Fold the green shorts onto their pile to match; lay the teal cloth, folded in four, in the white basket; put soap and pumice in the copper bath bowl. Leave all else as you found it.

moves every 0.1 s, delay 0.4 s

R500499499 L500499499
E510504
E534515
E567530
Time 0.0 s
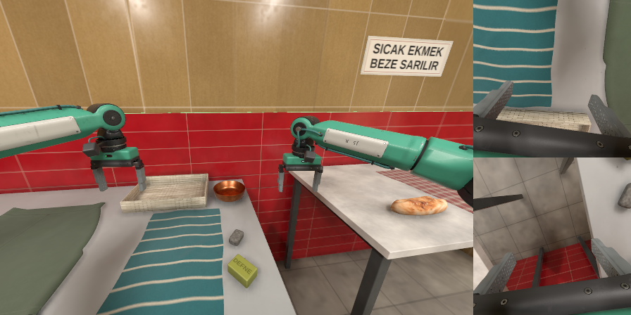C518 R554574375500600500400500499110e615533305 L414566360500600499400500500110e367525281 E500518

E600545
E622556
E630559
E621555
E597544
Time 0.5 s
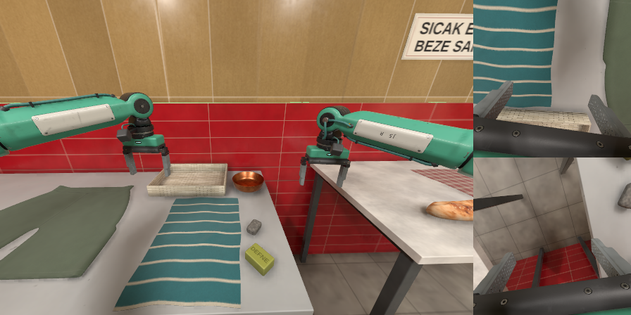C523 R578572364500600499401500516110e627531285 L437564373500600499401500516110e378523303 E509522

E561528
hold
hold
hold
hold
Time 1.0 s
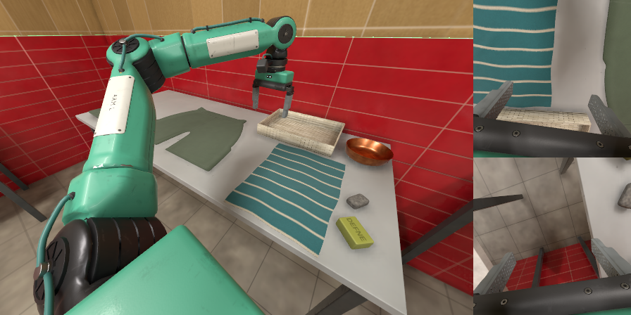C539 R646565295500600500429500570110e639524202 L536557384499600499429500571110e447516361 E545538

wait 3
B500503500
B500508501
B501514501
B501519502
B501525503
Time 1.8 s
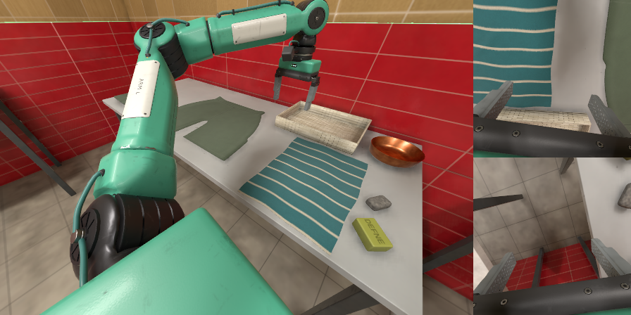C540 R650564285500600500434500575110e637523193 L546556381499600499434500575110e456516365 E549540

B502531503
B502537503
R499499500 B502542504
B502547505
B502552505
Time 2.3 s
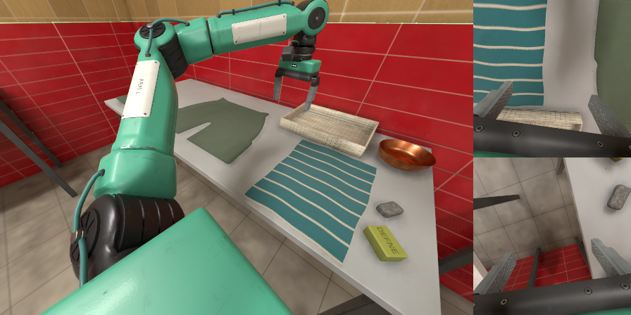C540 R650564285500600500434500575110e637523194 L546556381499600500434500575110e456516365 E549540

B502556505
B503560506
L499499499 B503563506
B503566506
B503569507
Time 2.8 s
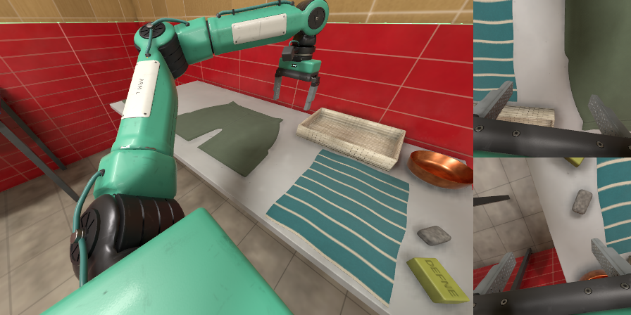C540 R650564285500600500434500575110e637523193 L546556381499600500434500575110e456516365 E549540

B503571507
B503573507
B503574507
B504575508
B504575508
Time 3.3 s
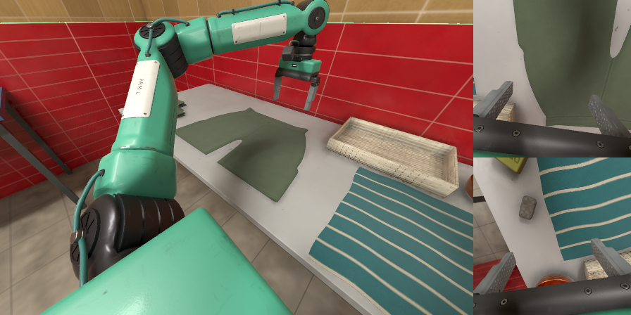C540 R650564285500600500434500575110e637523193 L546556381499600500434500575110e456515365 E549540

B503575507
B503574507
B503573507
B503571507
B503569507
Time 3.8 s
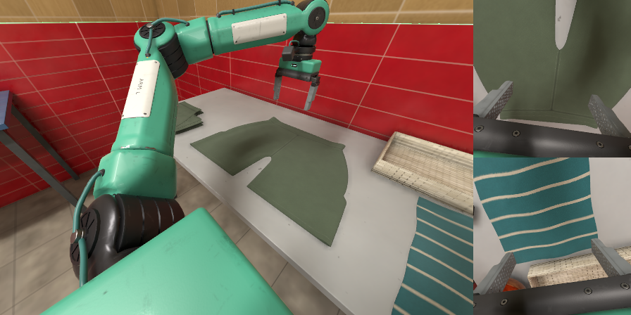C540 R650564285500600500434500575110e637523193 L546556381499600499434500575110e456515365 E549540

B503566507
B503563506
B503560506
B502556505
B502551505
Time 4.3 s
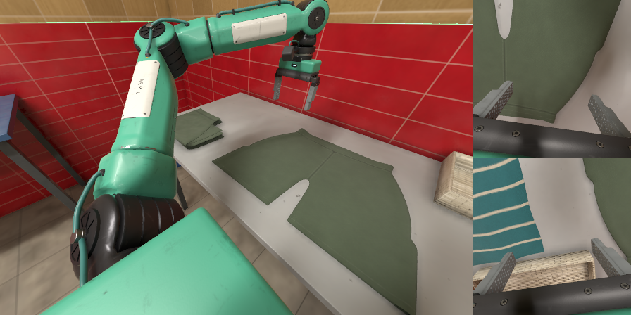C540 R650564285500600499434500575110e637523193 L546556381499600499434500575110e456515364 E549540

B502546505
B502541504
B502537503
B502531503
B501525503
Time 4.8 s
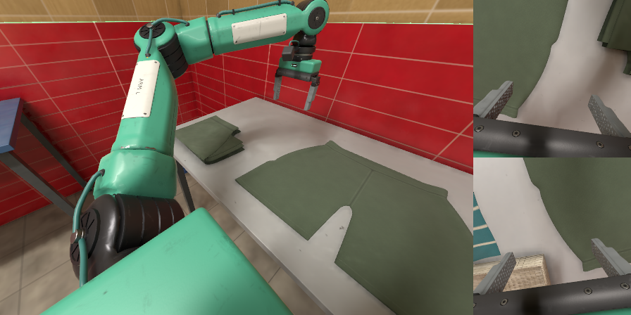C541 R650564285500600499434500575110e638523193 L546556381499600499434500575110e457515364 E549540

B501520502
B501514501
B501507501
hold
hold
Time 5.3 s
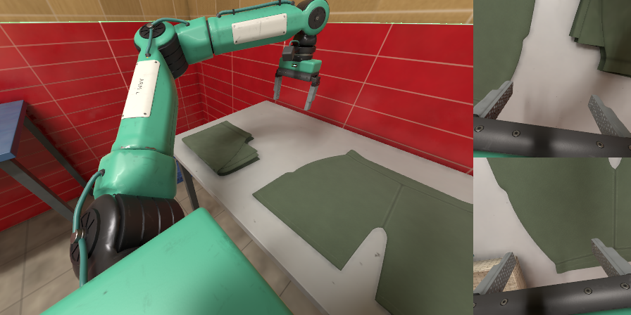C541 R650564285500600499434500575110e638523192 L547556381499600499434500575110e457515364 E549540

hold
hold
hold
hold
hold
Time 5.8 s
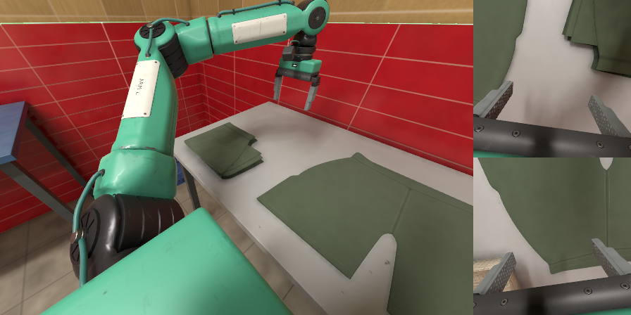C540 R650564285500600500434500575110e637523193 L546556381499600499434500575110e456515365 E549540

E499501
E484505
E456512
E424521
E402527
E399528
E417522
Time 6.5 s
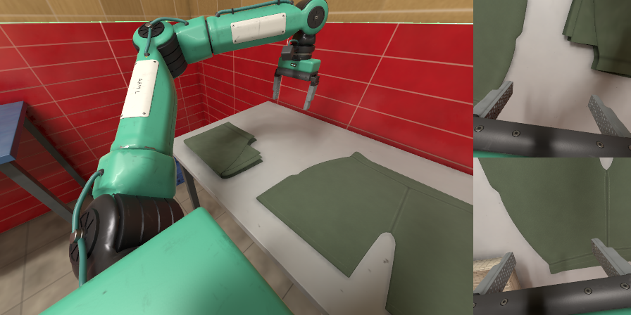C541 R649564287500600500433500574110e638523195 L544556382499600499433500574110e454515364 E548540

E449514
hold
hold
hold
hold
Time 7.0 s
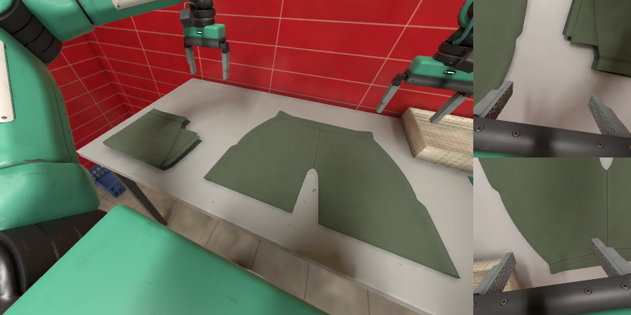C548 R608561346500600499407500537110e638520259 L473553386500600499407500538110e399512331 E522547

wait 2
B500499502
B500493512
B501482527
B502471543
B503463556
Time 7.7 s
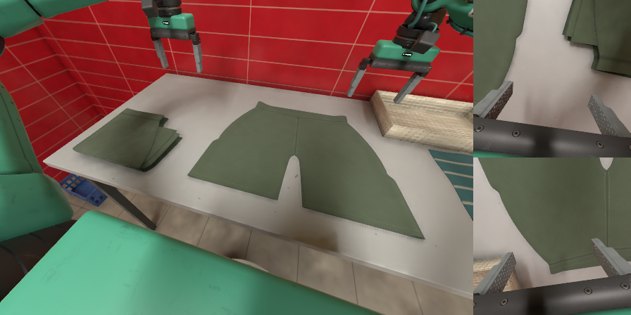C549 R598561355500600499404500529110e635520270 L459552384500600499405500530110e391512323 E517549

B503458564
B503456567
B503457566
B503461560
B502468548
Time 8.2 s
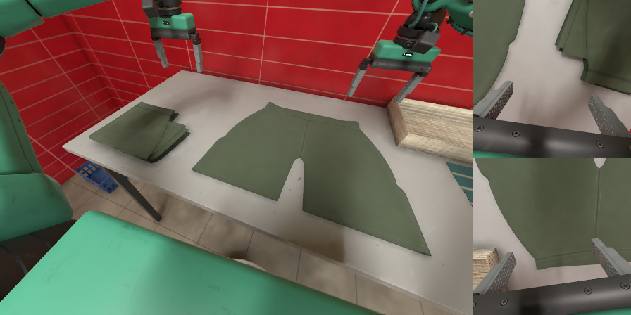C549 R598561355500600500404500529110e635520270 L459552384500600499405500530110e391512323 E517549

B501478533
B501490516
hold
hold
hold
